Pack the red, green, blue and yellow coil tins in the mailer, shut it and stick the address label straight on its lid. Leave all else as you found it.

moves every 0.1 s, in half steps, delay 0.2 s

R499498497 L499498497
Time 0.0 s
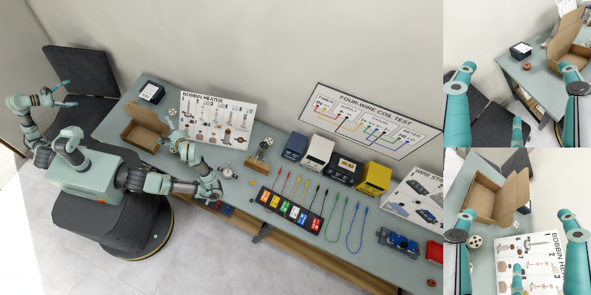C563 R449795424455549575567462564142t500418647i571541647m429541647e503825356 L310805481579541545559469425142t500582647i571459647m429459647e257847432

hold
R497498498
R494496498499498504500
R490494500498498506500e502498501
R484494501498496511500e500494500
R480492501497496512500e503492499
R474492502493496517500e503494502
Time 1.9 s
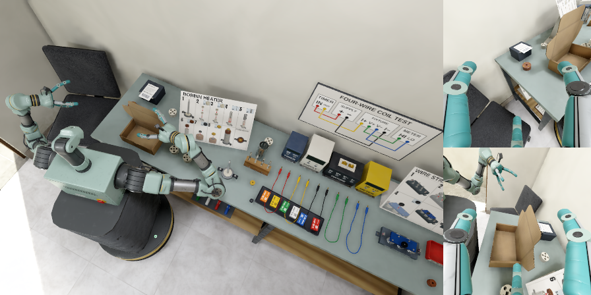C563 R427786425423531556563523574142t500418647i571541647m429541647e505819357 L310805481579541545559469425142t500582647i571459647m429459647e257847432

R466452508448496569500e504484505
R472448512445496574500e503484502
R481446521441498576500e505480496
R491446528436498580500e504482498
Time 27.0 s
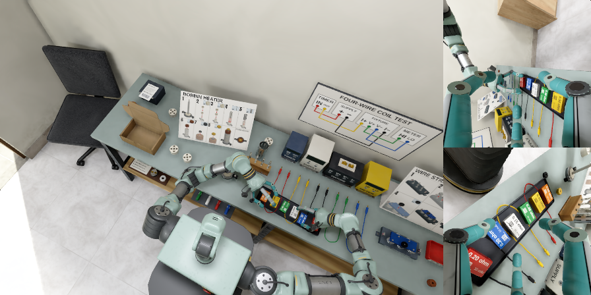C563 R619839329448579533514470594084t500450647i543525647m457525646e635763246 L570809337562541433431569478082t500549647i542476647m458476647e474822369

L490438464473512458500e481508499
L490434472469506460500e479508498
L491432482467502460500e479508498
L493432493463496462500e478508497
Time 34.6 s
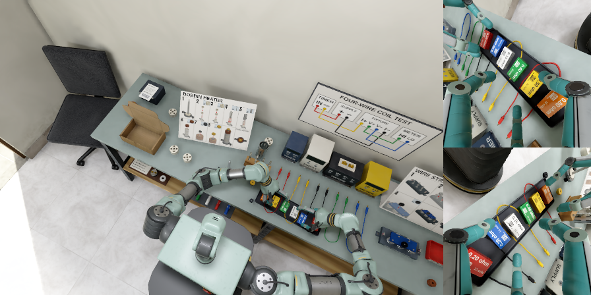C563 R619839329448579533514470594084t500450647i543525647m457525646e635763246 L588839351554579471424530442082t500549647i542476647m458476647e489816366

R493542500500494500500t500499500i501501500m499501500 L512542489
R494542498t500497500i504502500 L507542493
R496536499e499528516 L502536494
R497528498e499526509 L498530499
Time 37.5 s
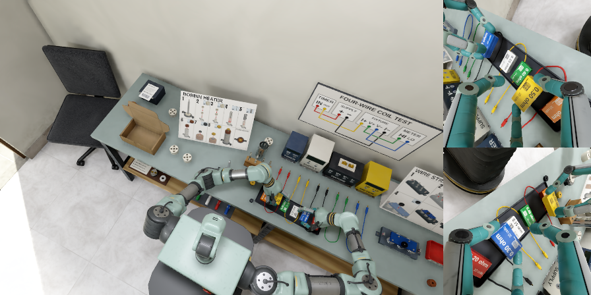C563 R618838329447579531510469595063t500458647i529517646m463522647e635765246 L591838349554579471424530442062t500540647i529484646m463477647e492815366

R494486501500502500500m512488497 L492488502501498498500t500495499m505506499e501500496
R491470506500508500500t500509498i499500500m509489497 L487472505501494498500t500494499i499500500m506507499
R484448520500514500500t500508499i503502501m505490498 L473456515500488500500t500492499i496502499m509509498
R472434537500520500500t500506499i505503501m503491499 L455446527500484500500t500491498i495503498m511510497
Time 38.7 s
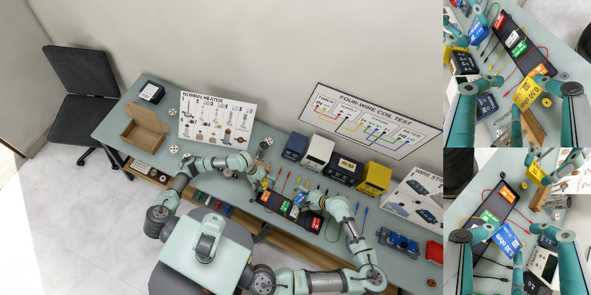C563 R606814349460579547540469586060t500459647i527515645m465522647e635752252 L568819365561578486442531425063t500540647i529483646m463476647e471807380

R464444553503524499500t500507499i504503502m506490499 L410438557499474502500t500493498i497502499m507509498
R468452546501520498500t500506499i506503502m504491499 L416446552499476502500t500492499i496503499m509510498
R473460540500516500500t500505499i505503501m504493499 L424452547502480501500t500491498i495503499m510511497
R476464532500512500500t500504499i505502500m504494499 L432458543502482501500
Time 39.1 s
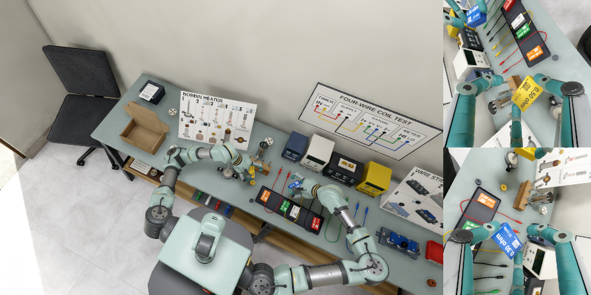C563 R600802360469579553554469578058t500459647i524514645m465523647e633743260 L551807377562578497457531415063t500540647i530483646m463477647e456798388

R483474522500510500500i504502500 L441464537500486500500t500492499i499500500m508509498e448472508
Rt500505499i501501500m505493499 L449468533500486500500t500493499i502498501m506508499e458476505
Rt500508499i496498499m509490498 L456472526500490500500t500494499i504498501m505508499e464482502
Rt500512498i491495498m514488497 L465476520500492500500t500495499i504498501m504507499e470486501
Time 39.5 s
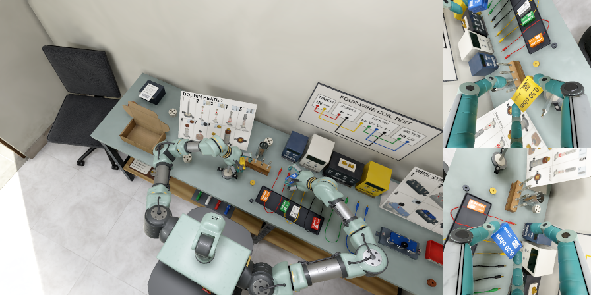C563 R596797366473579555561469573063t500458647i530517646m464523647e631737266 L539800385562579504467531411059t500540647i526485645m464477647e444791391

Ri491495498m514487496 L474482514500494500500m504506499
Rt500511498i496497499m511488497 Li503498500
Rt500508498i502501500m507488497 Li501499500m505507499
Rt500507498i505503501m504490498 Lt500494499i499501500m506508499
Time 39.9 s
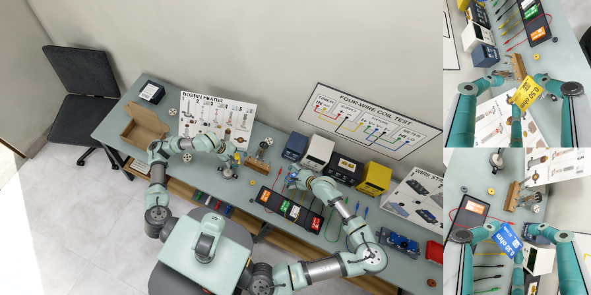C563 R595796366474579556562469572057t500459647i524514644m466523647e630736267 L533797389561579507471531409063t500540647i530483646m463477647e438788391

Rt500505499i506504502m503491499 Lt500492498i496502499m509510498
Rt500505499i505503501m503493499 Lt500491498i495503499m510511498
Ri503502501 Li497502499m509510498
Rt500507499i500500499m507492498 Lt500493499i500501500m507509498
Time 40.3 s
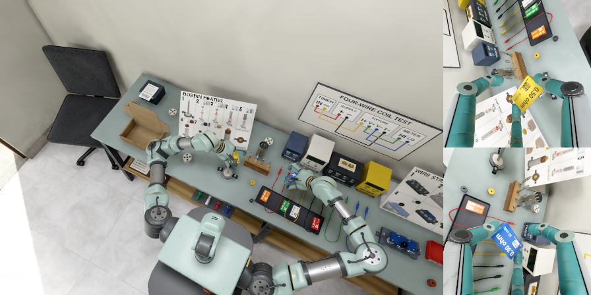C563 R596796366474579556562469572060t500459647i527515645m464523647e630736267 L532796389561579508472531409063t500540647i529483646m463477647e437788391

Rt500509498i496497499m511489497 Lt500494499i503498501m505508499 B500501500
Rt500510498i494497498m512488496 Lt500495499i504498501m505507499 B499505500
Ri495497499m512488497 Lt500495499m504506499 B499511500
Ri498499499m510488497 Lt500496499i502498500 B498518500
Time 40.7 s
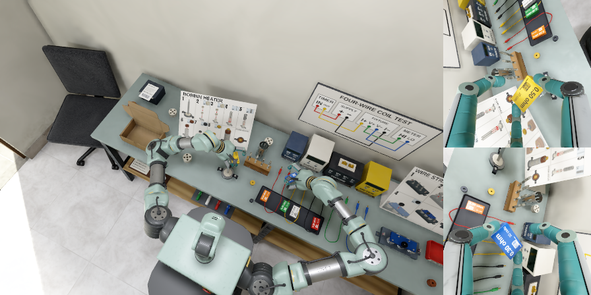C563 R595796366474579556562469572060t500459647i527515645m464522647e630736267 L532796389561579508472531409062t500540647i528484646m463477647e437788391

Rt500508499i501501501m507489498 Lt500494499i500499500m505507499 B498524501
Rt500507499i504502501m505491499 Lt500493499i498501500m508509499 B497530501
Rt500506499i505503502m504492499 Lt500491499i495503499m511511498 B496535501
Rt500505499i505503501m503493499 B496540501
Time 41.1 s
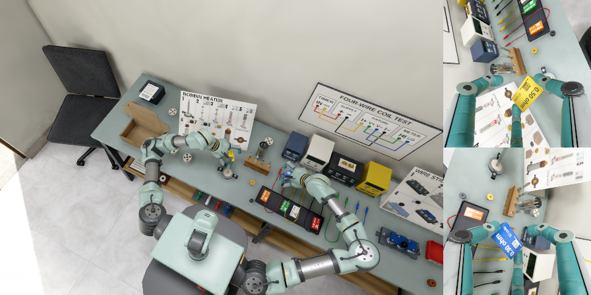C563 R588796370474579556561469573058t500458647i524514644m465523646e624736270 L525796393561579508472531409064t500540647i530482646m463477647e431788394

R497496498m504493499 Li498501500m508510498 B495545501
Rt500507499i500499500m506492499 Lt500493498i501499500m506509498 B495550501
Rt500510498i495497498m510489497 Lt500494499i503498501m505508499 B494555501
Rt500512497i492495497m514487496 Lt500495499i504498501m504507499 B494559502
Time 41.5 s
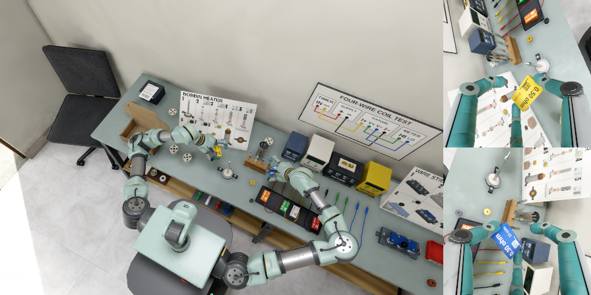C563 R572796377474579556561469573063t500458647i529517646m464522647e609736276 L508796399561579508472531409060t500540647i526485645m464477647e415788400

Ri494497498m513488496 Lm504506499 B494562502
Rt500510498i498499500m511488497 Li503499500 B493565502
Rt500508499i503502502m507489498 Lt500496499m504506499 B493568501
Rt500506499i505503502m505490499 B493571501
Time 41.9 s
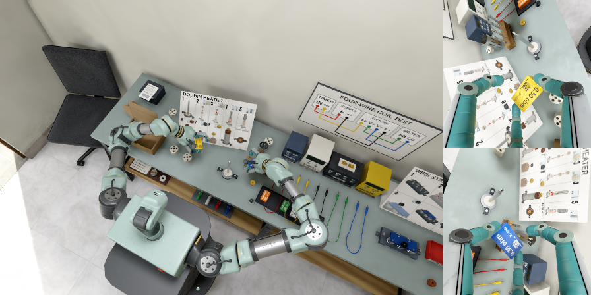C563 R547796387474579555561469573056t500460646i523513643m465523647e586736286 L484796409561579508473531409063t500540647i530483646m463476647e392788409

Rt500505499i505503501m504492499 Lt500495499i499500500m505507499 B493573502
Rt500505499i505503501m503493499 Lt500492498i496502499m509509498 B492574502
Lt500490498i494503499m511511497 B492575502
Rt500507499i499500500m507491498 Lt500491498m510510497 B492575502
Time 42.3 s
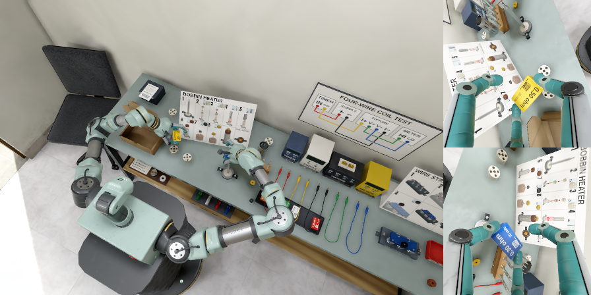C563 R519796399473579555561469573061t500459647i528516645m464523647e559736298 L456796421561579509473531409064t500540647i531482646m463477647e364788420

Rt500510498i494497498m512488497 Li498501500m509510498 B492575502
Rt500512498i491495498m515487496 Lt500493499i501499500m506509498 B492574502
Ri494496498m513488496 Lt500494499i503498501m505508499 B492573501
Rt500510498i499499500m510488497 Lt500495499i504498501m504507499 B493571501
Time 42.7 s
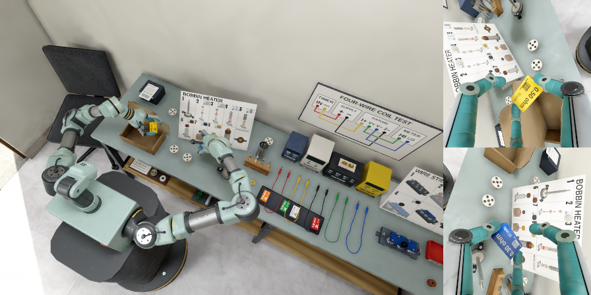C563 R489796411473579555560469574060t500459647i526515645m464522647e529736311 L425796433561579509474531409060t500540647i526485645m464476647e334788431

Rt500508499i504502501m506489498 B493569502
Rt500506499i506503502m504490499 Lt500496499i503499500m504506499 B493566502
Rt500505499i506504501m503492499 Lt500495499i501499500m504507499 B493563502
Rt500505499i505503501m503493499 Lt500493499i499501500m506508499 B494560501
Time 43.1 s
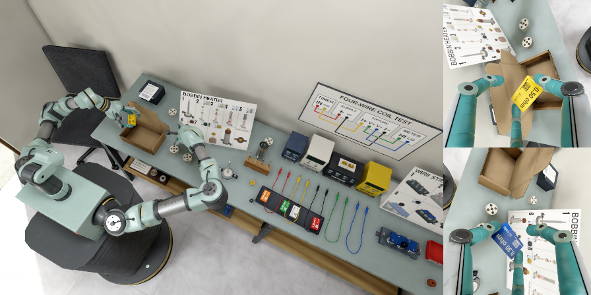C563 R460796423473579555560469574057t500459647i524514644m466523647e501736322 L397796444561579509474531408063t500540647i530483646m463476647e306788442

Rt500504499m503494499 Lt500491499i495503499m510511498 B494556501
Rt500507499i499500500m506492498 Lt500490498i494503498m511511497 B495552501
Rt500510498i495497499m511489497 Lt500491498i496502499m510511498 B495547501
Rt500512498i492495498m514488496 Lt500492498i501500500m507509498 B496542501
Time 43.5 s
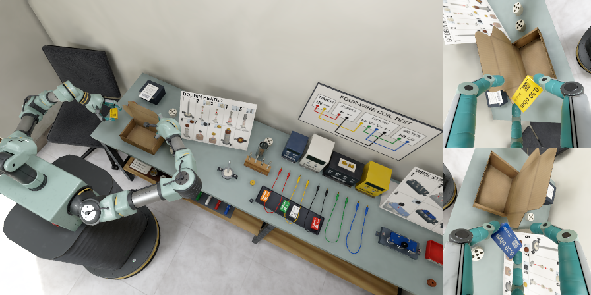C563 R437796432473579555560469574063t500458647i530517646m464522647e477736332 L373796453561578509475531408061t500540647i528484646m463477647e281788451

Rm513488496 Lt500494499i503498501m506508499 B496536501
Rt500510498i498499499m510488497 Lt500495499i504498501m505508499 B497531501
Rt500507499i503502501m506489499 Li504498501m504507499 B497525501
Rt500506499i506503502m504490499 Lt500496499i503498501m504506499 B498519501
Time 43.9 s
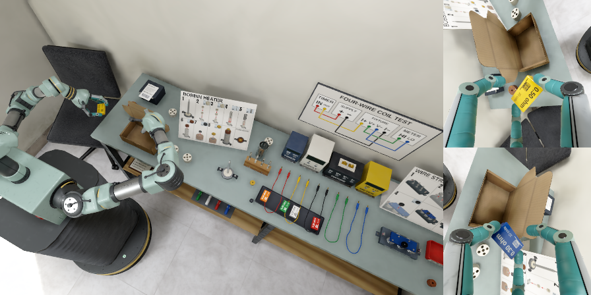C563 R420796439473579555559469574056t500459647i523513644m466523646e460736339 L357796460561578510475531408061t500540647i527484645m463476647e264788458

Rt500505499i506504502m503492499 B499513500
Rt500504499i505503501m504493499 Lt500494499i499500500m506508499 B499507500
Rm504494499 Lt500492499i496502499m509510498
Rt500505499i501501500m505493499 Lt500491499i495503499m510510498
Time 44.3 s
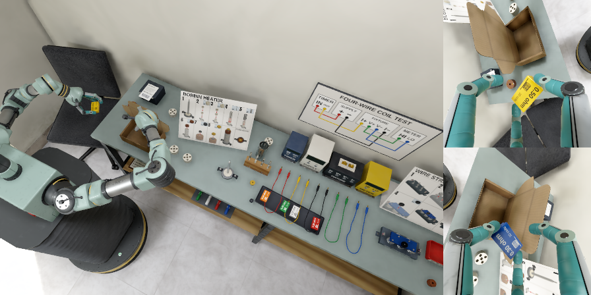C563 R413796441473579555559469574061t500459647i528516646m464523647e452736343 L350796462561578510475531408064t500540647i531482646m463477647e256788461

Rt500509499i496498499m509490498 Li497502499m509510498
Rt500511498i493496498m512488497 Lt500493499i500500499m507509499
Rt500512498i493496498m513488496 Lt500494499i503499501m506508499
Rt500510498i497498499m510489497 Lt500495499i504498501m505507499
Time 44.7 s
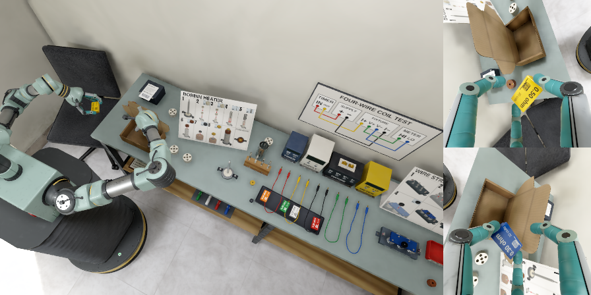C563 R414796441472579555559469574061t500459647i528516645m464522647e452736343 L350796462561579510475531408060t500540647i526485645m463477647e255788461

Rt500508499i502501501m507490498 Lm505507499
Rt500506499i505503502m504491499 Lt500496499i503498500m504506499
Rt500505499i506503502m503492499
Rt500505499m503493499
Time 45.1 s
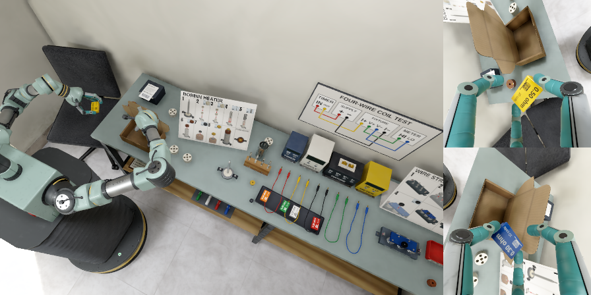C563 R414796441472579555559469574058t500459647i525514645m465523647e452736343 L350796462561579510475531408063t500540647i530483646m463476647e255788461

Rt500504499i503502500m503494499 Lt500494499i498501500m506507499
Rm504494499 Lt500492498i495503499m510510497
R498500499t500506499i499500500m507492499 L499498497t500491498i494504499m511511497
R499510497t500509498i495497498m511490497 L512502496i496502499m509510498
R503526495t500512497i491495497m514488496 L526508494t500492499i499500500m507509499
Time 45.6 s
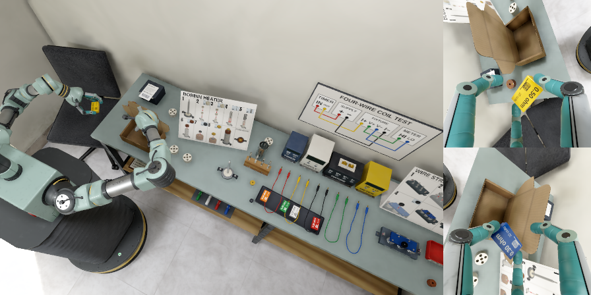C563 R414796441472579555559469574063t500458647i530517646m464523647e452736343 L350796462561579510475531408063t500540647i530483646m463477647e255788461

R509546494t500512498i493496498m512488496 L546522493t500494499i502498501m505508499
R513560495t500510498i498499500m509488497 L560536490i504498501m505508499
R513566495t500508499i503501501m506489498 L573546489t500495499i504498501m504507499
R513564495t500506499i505503502m504490499 L578550488t500496499m504506499e578550485
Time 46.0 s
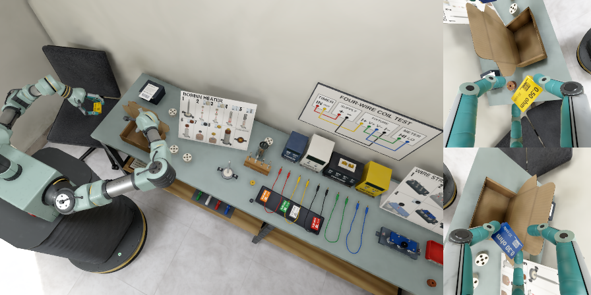C563 R414800441472579555559469574056t500459647i523514644m466523647e452738343 L354798462561579510475531408061t500540647i527484645m463476647e259789461

R509556494t500505499i506503501m503492499 L578550488i502499500
R508548496t500505499i505503501m503493499 L574548488
R505540496t500504499i504502501 L566544489t500494499i499501500m506508499
R504532498t500507499i499500500m507492498 L558540489t500492499i496502499m509510498
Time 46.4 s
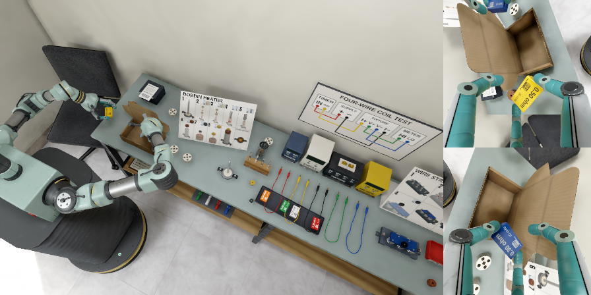C563 R417811440472579555559469574060t500459647i527516645m464523647e454744343 L367806460561579509475531408064t500540647i530482646m463476647e271796459

Rt500510498i494497499m512489497 L550534491t500491499i495503499m510511498
R498506499t500513497i491495497m514487496 L542528492m509510498
R497500498 L533522494t500493498i500500499m507509498
Rt500510498i499499499m509488497 L526518494t500494499i503499501m506508499
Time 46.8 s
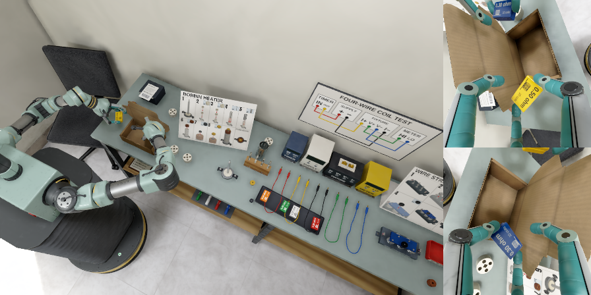C563 R418818440472579555559469574061t500458647i528516646m464522647e454748344 L378814459561579510475531408061t500540647i528484645m463477647e280801456

Rt500508499i504502501m506489498 L517510497t500495499i504498501m505507499
Rt500506499i506503502m504490498 L507504497m504506499
Rt500505499i506503502m503492499 Lt500495499i503498500
Ri505503501m503493499 Lt500496499
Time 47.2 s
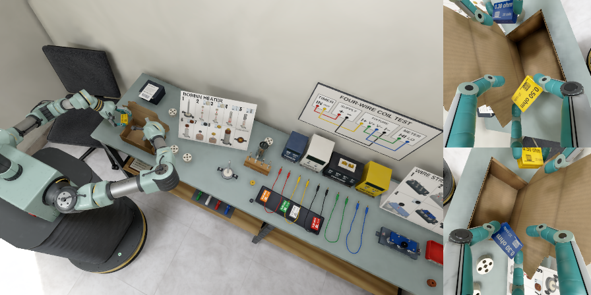C563 R418818440472579555559469574057t500459647i523514644m466523647e454748344 L383818458561579510475531408062t500540647i529484646m463477647e285804454

Rt500507499i501501501m506492499 Lt500495499i501499500
Rt500509498i496498499m510489497 Lt500493499i498501500m507508499
Rt500512498i492495498m514487496 Lt500491498i494503499m511510497
Ri493496498 Lt500490498i494504499m512511497
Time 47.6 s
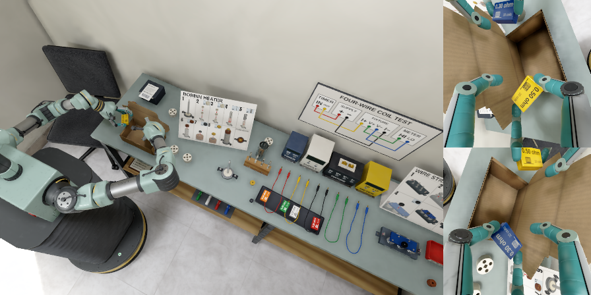C563 R418818440472579555559469574062t500459647i529517646m464523647e454748344 L384818458561579510475531408065t500540647i531482646m463477647e285804454

R496496499t500511498i498499499m511488497 Lt500492498i496502499m509510497
Rt500508499i503502501m507489498 Li501500500m507509498
Rt500506499i505503502m504490499 Lt500494499i503498501m505509499
Rt500505499i506503502m503492499 Lt500495499i504498501m504508499
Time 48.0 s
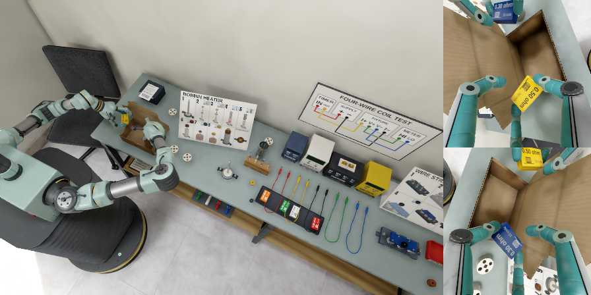C563 R418818440472579555559469574056t500459647i522513644m466523647e454748344 L384818458561579510475531408059t500540647i526485645m464476647e285804454

Rt500505499i505503501m503493499 Li504498501m504507499
Rm503494499 Lt500496499m504506499
Rt500506499i501501500m505493499 Lt500495499
R505496493t500509499i496498499m510490498 L505502496t500493499i498501500m507508499
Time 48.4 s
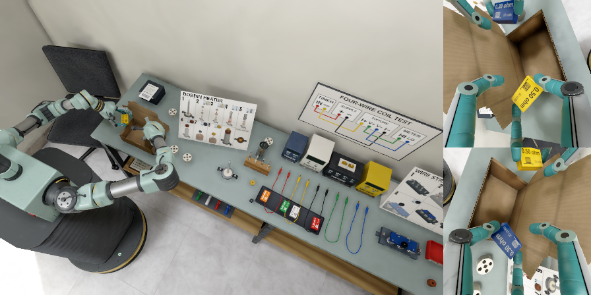C563 R418818440472579555559469574062t500458647i529517646m464522647e454748344 L384818458561579510475531408063t500540647i530483646m463477647e285804454

R519496486t500511498i493496498m513488497 L518510488t500492499i496502499m509510498e523516487
R540498477m513488496 L536524479t500491499
R558498469t500509498i498499499m509489497 L552534470t500492498i498501499m508510498
R565498465t500507499i503501501m506490498 L567544466503500499500t500494499i501499500m506508499
R566498463t500506499i505503502m504491499 L579554462i502498501m505508499
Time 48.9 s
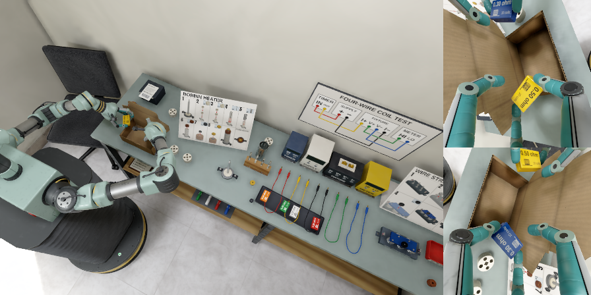C563 R421818439472579555559469574057t500459647i524514644m465523647e455749341 L386820456561579510475531408061t500540647i528484646m463477647e288806452

R560496466t500505499i505503502m503492499e506514463 L587558465t500495499i503498501m505507499
R552496470i504503501m503493499e504512469 L588558471i503498501m504506499
R543496476t500504499i503502500m503494499e502504479 L581556478500498500500t500496499
R535498480t500505499i501501500m505493499e501506484 L568558486i502499500
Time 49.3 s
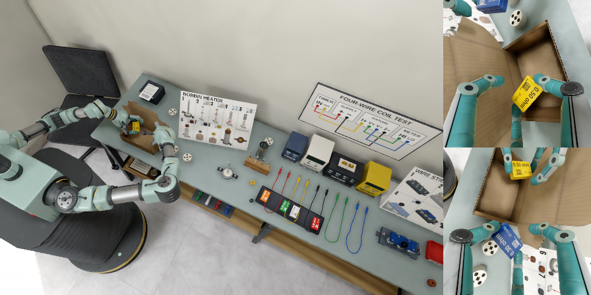C563 R433818433472579555559469574061t500458647i528516646m464523647e457752332 L399829451561579510475531408063t500540647i529483646m463477647e299811446

R525496485t500508499i497498499m508491498 L552558492t500495499i500500499m505507499
Rt500511498i493495498m513488497 L531560497t500493499i497502499m508508498
Rt500512497i492495497m514488496 L517556500t500491499i495503499m511510498
Rt500510498i496497499m512488497 L507552500t500490498i494503499m512511497
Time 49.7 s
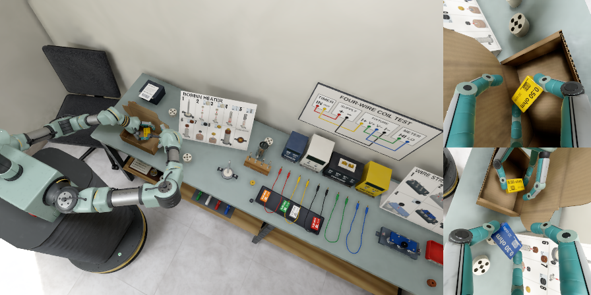C563 R440818429472579555559469574063t500458647i529517646m464522647e457753328 L412839448560579510475531408064t500540647i531482646m463477647e309814438

Rt500508499i501501501m508489498 L504542501t500491498i497502499m509510498
Rt500506499i505503502m505490498 L503532499t500493498i501500500m507510498
Rt500505499i506503502m503491499 L503522499t500496499i501499500m503505499
Rt500505499i505503501m503493499 Lt500500501m501500500
